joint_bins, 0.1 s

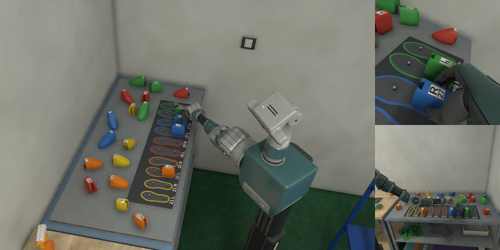R joints -32 35 95 38 19 -36 46, -176 -813 59, 22 -24 -94, -70 -71 1, 35, tips 16 22 124, 24 72 126, 6 71 125, -10 42 56, -22 42 51. Torso joints 903. Base. Camera 813 461 1519, -46 -57 -68, -81 58 7

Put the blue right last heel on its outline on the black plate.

128 128 128 128 128 128 128 53 126 114 135 129 136 131 129 135 131 128 128 128 128 128 128 128 128 128 128
